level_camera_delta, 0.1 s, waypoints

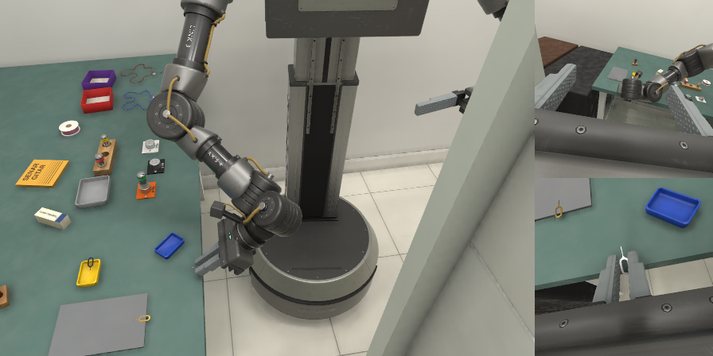R -146 695 460, -76 64 -12, -16 0 99, 12. L 279 375 505, -95 7 -30, -29 4 96, 110. Camera 714, -1 69 72, 100 1 0

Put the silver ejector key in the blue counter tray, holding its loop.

R490489502503491495499 L500500500500500500500
